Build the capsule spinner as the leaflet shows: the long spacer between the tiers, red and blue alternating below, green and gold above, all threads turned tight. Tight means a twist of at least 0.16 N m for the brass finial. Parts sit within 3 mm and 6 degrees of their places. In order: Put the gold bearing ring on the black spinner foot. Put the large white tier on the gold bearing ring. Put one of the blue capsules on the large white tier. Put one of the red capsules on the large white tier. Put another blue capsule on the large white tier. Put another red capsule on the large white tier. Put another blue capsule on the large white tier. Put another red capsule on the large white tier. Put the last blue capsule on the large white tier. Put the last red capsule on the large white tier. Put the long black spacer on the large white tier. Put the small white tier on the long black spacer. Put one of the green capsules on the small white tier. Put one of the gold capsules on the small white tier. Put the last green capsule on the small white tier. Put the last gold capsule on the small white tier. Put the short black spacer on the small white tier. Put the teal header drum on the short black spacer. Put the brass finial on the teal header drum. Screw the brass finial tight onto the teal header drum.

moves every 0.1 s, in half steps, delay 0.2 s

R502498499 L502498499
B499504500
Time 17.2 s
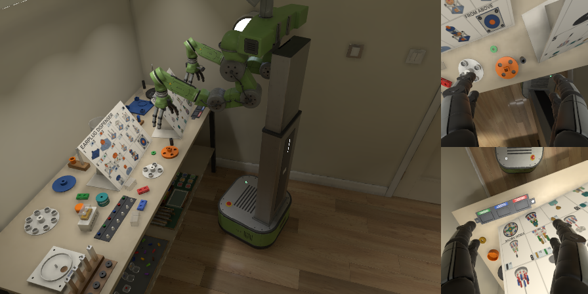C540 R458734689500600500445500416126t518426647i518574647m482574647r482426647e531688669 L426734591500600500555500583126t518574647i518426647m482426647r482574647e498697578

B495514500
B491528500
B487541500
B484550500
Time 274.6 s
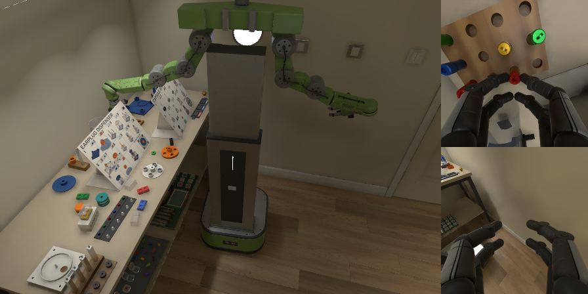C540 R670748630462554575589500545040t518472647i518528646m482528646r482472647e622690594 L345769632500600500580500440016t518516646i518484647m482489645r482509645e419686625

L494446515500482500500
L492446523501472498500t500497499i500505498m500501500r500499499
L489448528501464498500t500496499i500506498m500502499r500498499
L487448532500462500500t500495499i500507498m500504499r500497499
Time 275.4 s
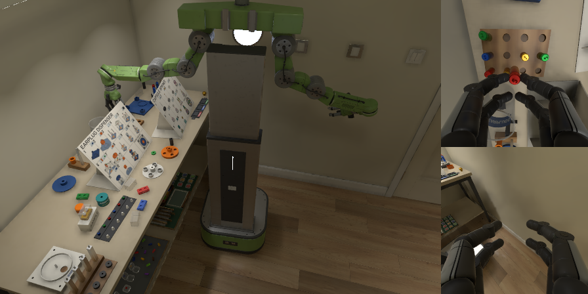C540 R670748630462554575589500545040t518472647i518528646m482528646r482472647e622690594 L341748642500600500597500476015t518515646i518484646m482490644r482508644e416676629

L488448533500462500500i500503499m500497501r500503501e485470519
L490450534500462500500t500498499m500497501r500504501e486472517
L489450535500462500500i500503499e485472519
L490452534500462500500m500498501e485474519
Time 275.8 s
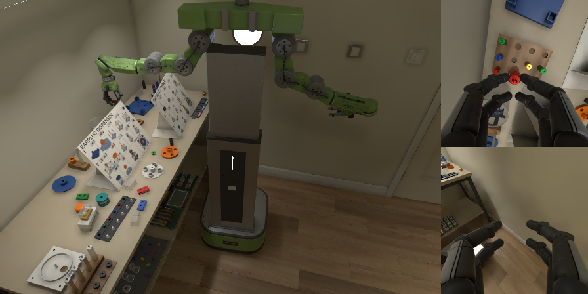C540 R670748630462554575589500545040t518472647i518528646m482528646r482472647e622690594 L338738649500600500600500503016t518516646i518484647m482488645r482510645e413670632

L495456534500462500500t500496499i500506498m500501499r500498499e490478517
L516474532500466500500t500494498i500509497m500505498r500495498e510498515
L540500530500470500500t500493498i500510497m500506498r500494498
L568526530501476498500i500509497
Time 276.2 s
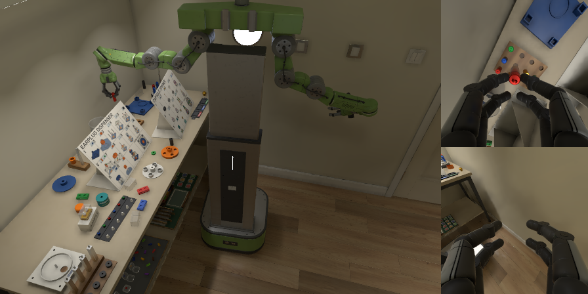C540 R670748630462554575589500545040t518472647i518528646m482528646r482472647e622690594 L338730656500600500596500529015t518516646i518484647m482488645r482510645e412666636

L585542528501480498500t500494498i500508497m500501500r500499500
L593550527500480500500t500496499i500506498m500498501r500502501
L589550525500482500500t500497499i500505498m500497501r500503501
L571540520501486498500i500504499m500496501r500504501
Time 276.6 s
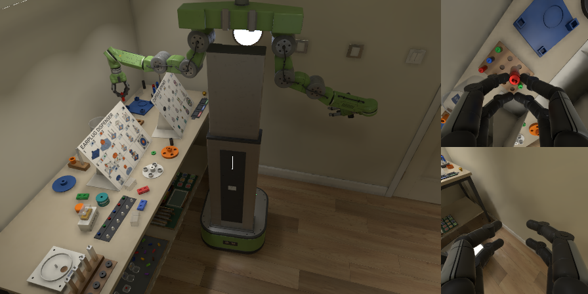C540 R670748630462554575589500545040t518472647i518528646m482528646r482472647e622690594 L354737662499600500590500544015t518515646i518484647m482491644r482507644e426675637

L548528513499490497500t500498499i500503499m500496501r500504501
L522514506i500502499r500503501
Lm500497501
L498500499501500498500t500497499i500504499m500501500r500499500
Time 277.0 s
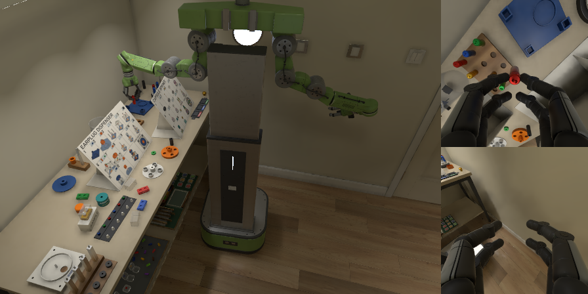C540 R670748630462554575589500545040t518472647i518528646m482528646r482472647e622690594 L365743665500600500586500551016t518516647i518484647m482487645r482511645e436680636

Lt500495499i500507498m500503499r500497499
Lt500494498i500509497m500505498r500495498 B500500499
B505502489
Lt500496499i500506498m500501500r500499500 B514505472
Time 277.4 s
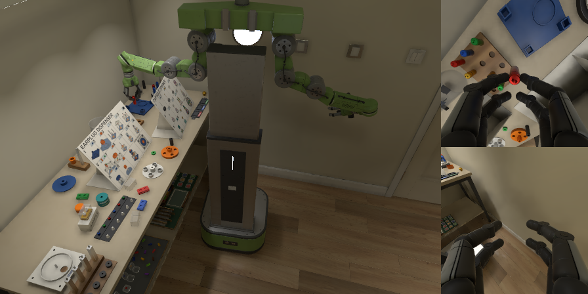C540 R670748630462554575589500545040t518472647i518528646m482528646r482472647e622690594 L364743666501600500586500551015t518515647i518484647m482489645r482509645e435680636

L501500503t500497499i500505498m500498501r500502501 B524507454
Lt500498500i500504499m500496502r500504502 B529509444
Lt500498499i500503499 B530509443
Lm500497501r500503501 B525508452
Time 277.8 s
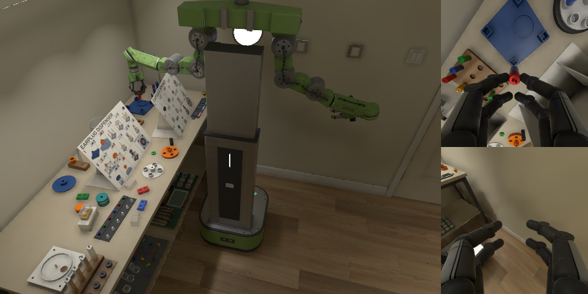C540 R673748621471553579594500535040t518472647i518528646m482528646r482472647e621690591 L373743691501600501591499541015t518516647i518484646m482489645r482509645e440680654

Lt500498499i500502500r500502501 B517505468
Lr500502501 B506502486
Lm500498500
hold
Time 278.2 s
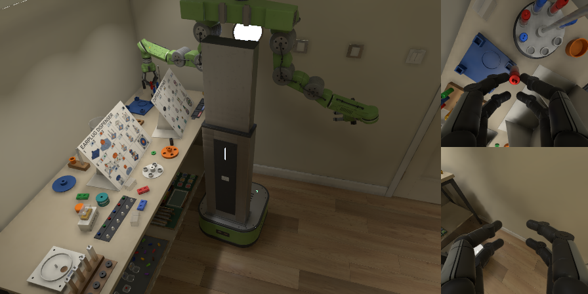C540 R674748616479554581597500525040t518472647i518528646m482528646r482472647e619690589 L383744716500600499595500532016t518516647i518483647m482486646r482512646e446680670

Lt500499500r500501500
Li500502499
hold
hold
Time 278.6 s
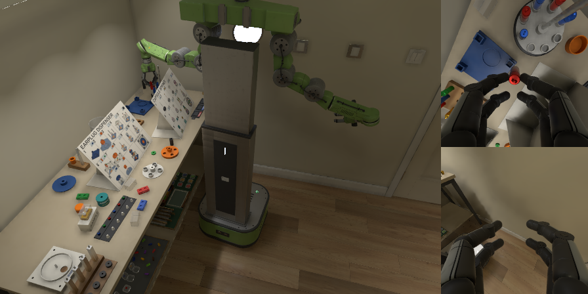C540 R674748614479553582597500525040t518472647i518528646m482528646r482472647e619690589 L383743712501600500595499532017t518516647i518483647m482485646r482513646e446680670

hold
Lt500498499
Li500503499m500501500
Lr500499500
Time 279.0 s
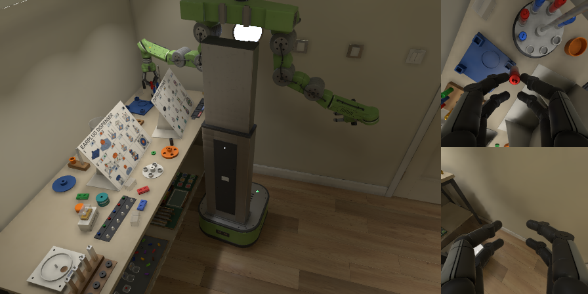C540 R674748615479554582597500525040t518472647i518528646m482528646r482472647e619690589 L383743714501600500595500532017t518516647i518483647m482485646r482513646e446680670

L508498509500496500500t500497499i500504499m500502500r500498499
L519498525500492500500i500505499m500503500r500497499
L538494546500484500500r500498499
L554492563500478500500i500504499m500501500
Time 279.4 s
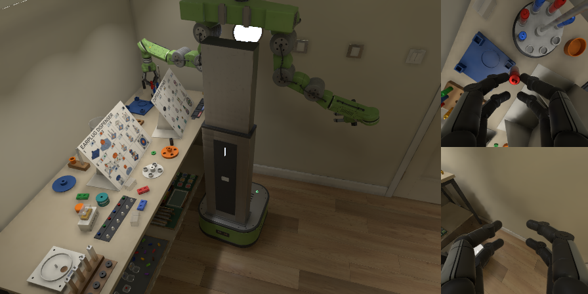C540 R674748615479554582597500525040t518472647i518528646m482528646r482472647e619690589 L385743716500600500594500534016t518516647i518484647m482486646r482512646e447680671

L565494573500474500500i500503499m500499500r500501500
L571502573500472500500t500498499m500498500
L573514567502472501500i500502499r500502501
L574528559503472499500
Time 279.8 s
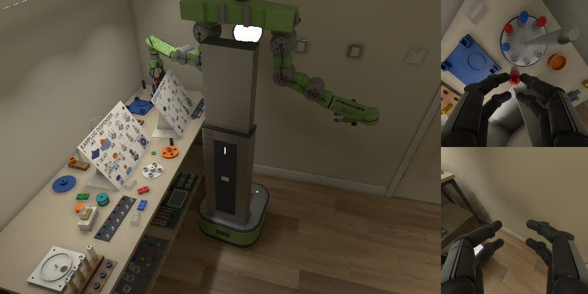C540 R674748615479554582597500525040t518472647i518528646m482528646r482472647e619690589 L397742730500600500586500551016t518516647i518484647m482487646r482511645e452678676

L559544546501472498500i500503499
L536560532500472500500t500497499i500505498m500501499r500498499
L513560519502478501500i500506498m500502499
L498548508502484501500t500496499r500497499
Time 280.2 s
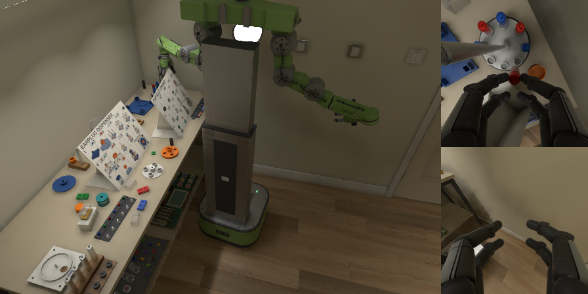C540 R674748615479554582597500525040t518472647i518528646m482528646r482472647e619690589 L410751740500600499574500567016t518516646i518483647m482486646r482512646e456680680

L494530500502490501500i500506498m500503500r500497499
L494514498i500507498
Li500506498m500501500r500499500
L499500497t500497499i500504499m500499500r500501501
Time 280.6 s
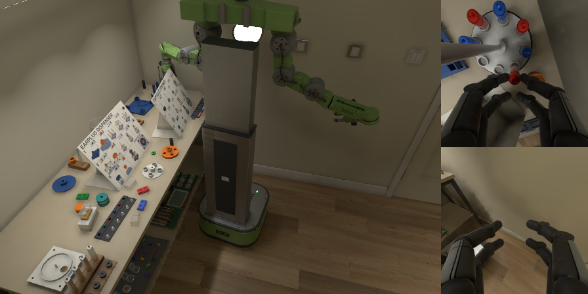C540 R674748615479554582597500525040t518472647i518528646m482528646r482472647e619690589 L409758741500600500569500573015t518516647i518484647m482489645r482509645e456682681

Li500503499m500498500r500502501
Lt500498500m500497501r500503501
Li500503499
Li500502499
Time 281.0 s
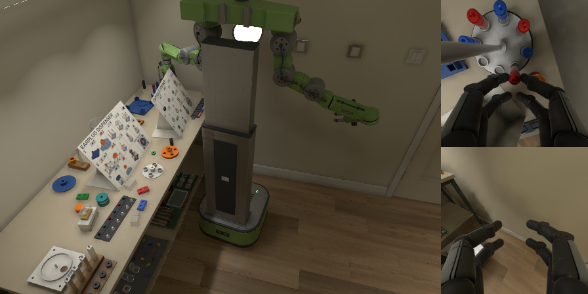C540 R674748615479554582597500525040t518472647i518528646m482528646r482472647e619690589 L409759741500600500569500573016t518516647i518484647m482487645r482510646e456682681

Lt500498499m500498500r500502500
hold
L498498499i500502500m500499500
hold
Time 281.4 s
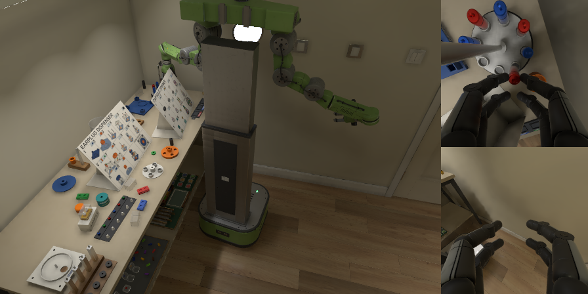C540 R674748615479554582597500525040t518472647i518528646m482528646r482472647e619690589 L409759741500600500569500573016t518516647i518483647m482485646r482513646e456682681

Lt500498499i500504499m500501500r500499500
Lt500497499i500505498m500502499r500498499
L501502498t500498499
L500504500501500498500m500501500r500499500
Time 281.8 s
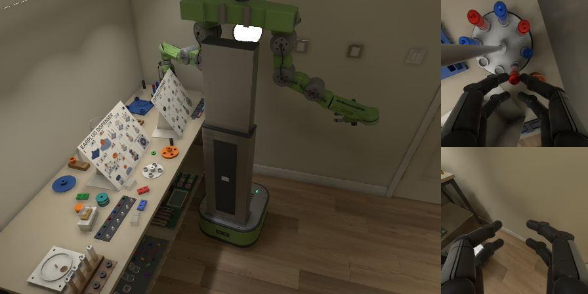C540 R674748615479554582597500525040t518472647i518528646m482528646r482472647e619690589 L409758741500600500569500573016t518516647i518483647m482486646r482512646e455682681

L499508502t500497499i500505499m500501500r500499500
L499512502t500495498i500506498m500503499r500497499
L499516502
L500518500m500502500
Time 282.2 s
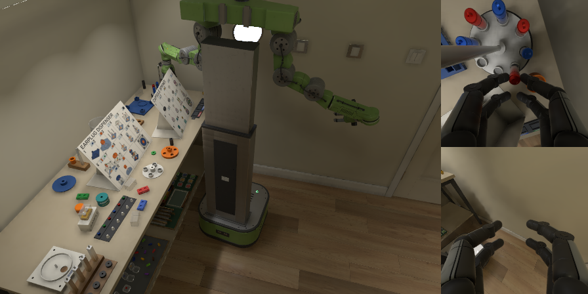C540 R674748615479554582597500525040t518472647i518528646m482528646r482472647e619690589 L409760742501600500569499573015t518516647i518484647m482487645r482511645e455682682

L500518500t500494498i500509497m500504499r500496499
L501518498t500490496i500515494m500509496r500491496
L500516500t500486494i500520491m500514493r500486493
L499510504500496500500r500489494
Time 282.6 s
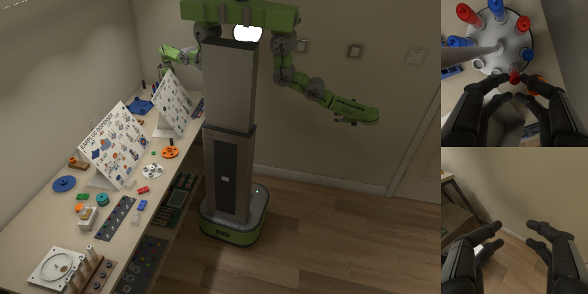C540 R674748615479554582597500525040t518472647i518528646m482528646r482472647e619690589 L409764742501600500569499573014t518515646i518484646m482492644r482506644e454683683

L500504513500488500500t500486494r500490495
L500500527500478500500i500520492m500510496
Re500498500 L496500539500470500500e485492533
L490498545502464501500
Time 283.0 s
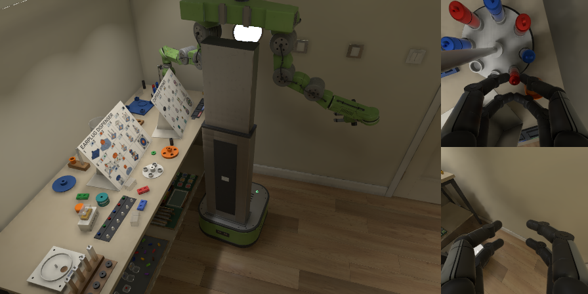C540 R674748615479554582597500525040t518472647i518528646m482528646r482472647e619690589 L409766745501600500562500578013t518515646i518485646m482493643r482505642e453683686

L485500541502462501500
L482498538500466500500
L483498528500472500500
L486498519502482501500
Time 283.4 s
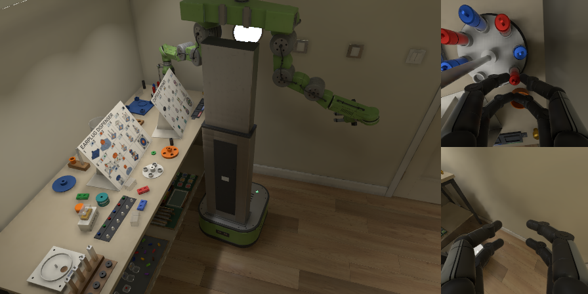C540 R674748615479554582597500525040t518472647i518528646m482528646r482472647e620689589 L407766754501600500541500591013t518515646i518485646m482493643r482505643e448679694

L491498510502488501500t500491496i500513495m500507497r500493497
Lt500498499i500503499m500502499r500498499e498522499
Lt500501500i500499500m500499500r500501500
Lt500501500i500499500m500498500r500501500e502522494
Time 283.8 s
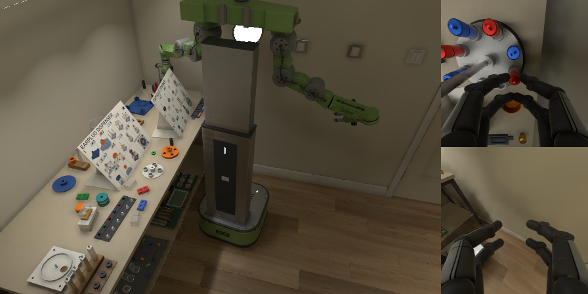C540 R674748615479554582597500525040t518472647i518528646m482528646r482472647e620689589 L405766757501600500531500595014t518515646i518485646m482493643r482505643e446676698

Lt500502500i500498500m500498500r500502500
Lt500502500i500498500m500498500r500502500
Lt500506500i500495500m500492501r500509501
Lt500504500m500490502r500511502
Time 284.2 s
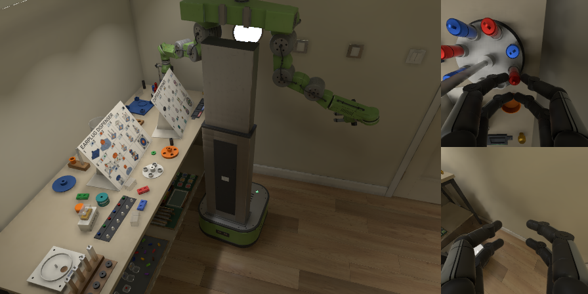C540 R674748615479554582597500525040t518472647i518528646m482528646r482472647e620689589 L405766757501600500531499595019t518517646i518482646m482491643r482507643e446677697

Li500497500m500490502r500511503
Lt500501500m500493502r500508502
hold
Lr500503501
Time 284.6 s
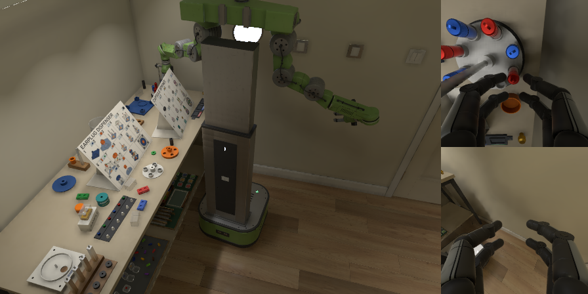C540 R674748615479554582597500525040t518472647i518528646m482528646r482472647e620689589 L405766757501600500531499595027t518521646i518478647m482481645r482519646e446677697

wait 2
L501490496m500499500r500501500
L504480493
L510462488e517514478
L516444484500502500500e522514471
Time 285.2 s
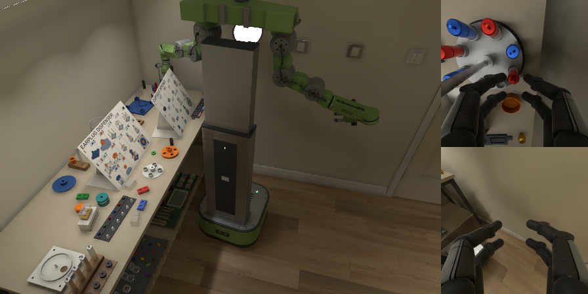C540 R674748615479554582597500525040t518472647i518528646m482528646r482472647e619689589 L405765757500600501531499595027t518522646i518478647m482479646r482522646e447677696

L519440485500512500500e520508475
L520446490499522497500
L523460495499530497500
L521464500500536500500
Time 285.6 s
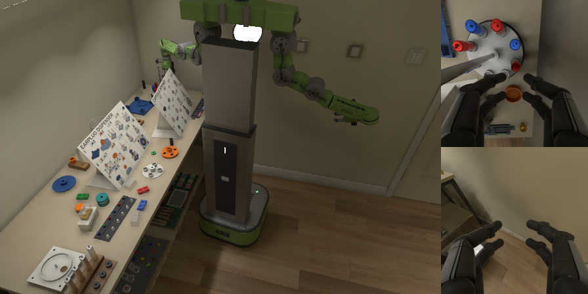C540 R674748615479554582597500525040t518472647i518528646m482528646r482472647e620689589 L408754754500600501536499593027t518522646i518478647m482478646r482522646e452679691

L520470502498540499500
L522468503498540499500
L523468501500540500500
L523468499501540498500
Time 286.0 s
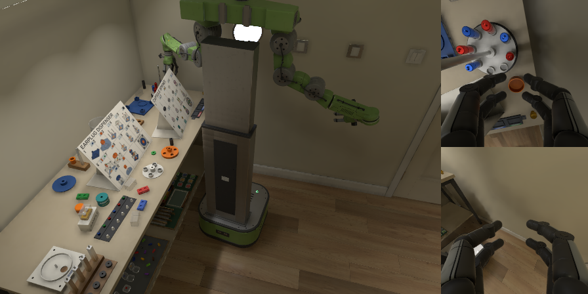C540 R674748615479554582597500525040t518472647i518528646m482528646r482472647e620689589 L413747755500600500559500581027t518522646i518478647m482478646r482522646e455679690

L520468498501540498500
L513468498500540500500
L502470492498538499500
L491468489498538499500
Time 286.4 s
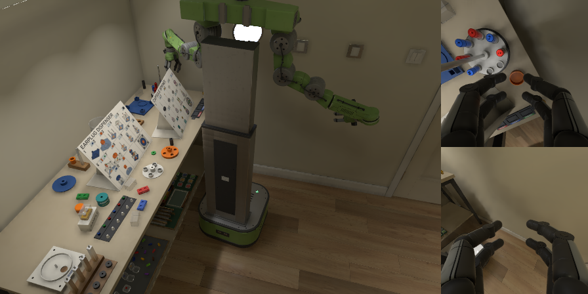C540 R674748615479554582597500525040t518472647i518528646m482528646r482472647e620689589 L417740755500600501580499560027t518522646i518478647m482478646r482522646e457678688

L481468486501540498500
L480468483501540498500
L480468483500540500500
L480470483500538500500
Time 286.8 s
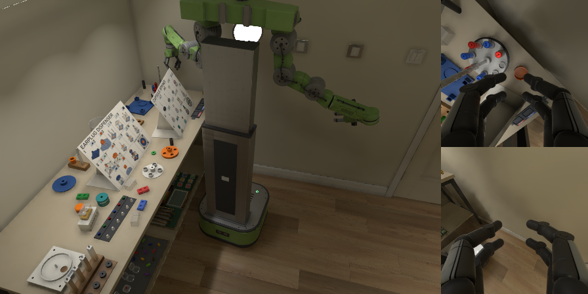C540 R674748615479554582597500525040t518472647i518528646m482528646r482472647e620689589 L416734753501600501594499535027t518522646i518478647m482478646r482522646e456676687

L480470483500538500500
L481468481500540500500
L481468481500540500500
L481468481500538500500
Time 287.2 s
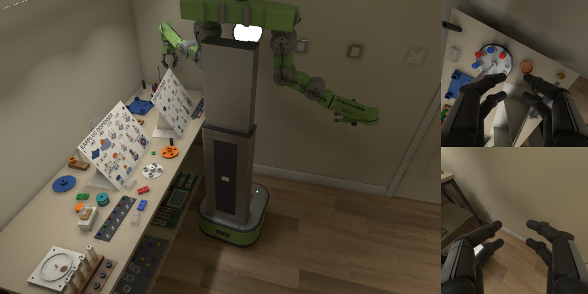C540 R674748615479554582597500525040t518472647i518528646m482528646r482472647e620689589 L412728750501600501600499508027t518522646i518478647m482478646r482522646e454675686

L481470481498538499500e490496499
L479470479498540499500
L479470479500540500500
L481468481500540500500
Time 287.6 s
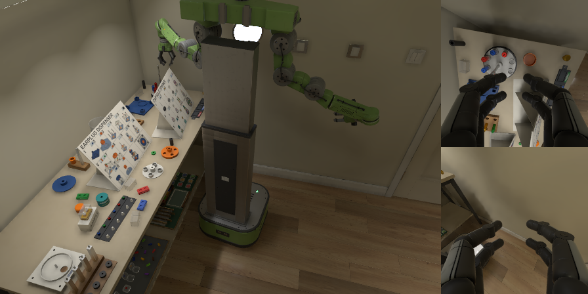C540 R674748615479554582597500525040t518472647i518528646m482528646r482472647e620689589 L408722746501600500598499479027t518522646i518478647m482478646r482522646e453674685

L481468479500538500500
L479468479500538500500
L480470477500540500500
Re500502500 L478470476500540500500e490476493
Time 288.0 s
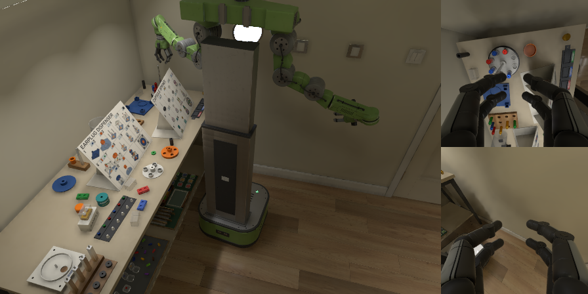C540 R674748615479554582597500525040t518472647i518528646m482528646r482472647e620689589 L404715742500600500588500453027t518522646i518478647m482478646r482522646e451671684

L474482477500538500500e489478494
L468496475500538500500e485494495
L460518473500540500500e481512494
Re498502499 L454532473500540500500e477524495
